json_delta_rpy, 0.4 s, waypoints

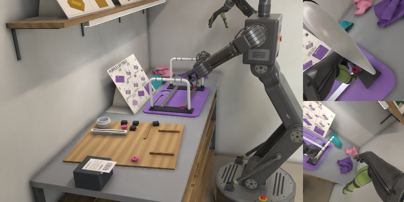R 353 -346 410, -1 0 -100, 100 -1 -1, 96, tips 15 -12 123, 21 106 124, 4 106 125, -13 107 122, -28 104 102. L 450 -118 47, -12 1 -99, -98 16 12, 12, tips 10 -29 124, 19 -66 126, 7 -44 69, -10 -42 62, -22 -41 55. Base. Camera -176 1846 742, 41 -84 -36, -91 -42 -5

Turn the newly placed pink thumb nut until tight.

{"right": {"position": {"x": 0.0, "y": 0.2, "z": 0.0}, "rotation": {"roll": -0.1, "pitch": 0.0, "yaw": 0.0}, "thumb": {"thumb_x": -0.1, "thumb_y": 0.1, "thumb_z": 0.0}, "index": {"index_x": 0.0, "index_y": -0.1, "index_z": 0.0}, "ring": {"ring_x": 0.0, "ring_y": -0.1, "ring_z": 0.0}}, "left": {"position": {"x": -0.1, "y": 0.2, "z": -0.5}, "rotation": {"roll": 0.0, "pitch": 0.1, "yaw": 0.0}, "grip": 0.00, "thumb": {"thumb_x": -3.0, "thumb_y": -18.7, "thumb_z": -1.9}, "index": {"index_x": 4.0, "index_y": 17.9, "index_z": -3.8}, "middle": {"middle_x": 0.0, "middle_y": 0.0, "middle_z": -0.8}, "ring": {"ring_x": 0.0, "ring_y": 0.0, "ring_z": -0.3}, "little": {"little_x": 0.3, "little_y": 0.0, "little_z": -0.5}}, "base": {"forward": 0.1, "left": 0.0, "turn_left": 0.0}}
